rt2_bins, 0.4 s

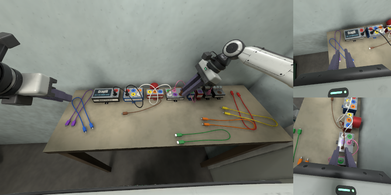R 529 -217 924, 1 50 -87, 100 0 1, 22. L 411 291 1036, 47 1 -88, 0 -100 -1, 21. Base. Head -2 50. Camera 147 -3 1338, 65 -3 -76, -4 -100 0

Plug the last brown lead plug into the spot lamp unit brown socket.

0 128 121 142 128 128 126 202 128 128 128 128 128 128 214 128 128 128 128 128
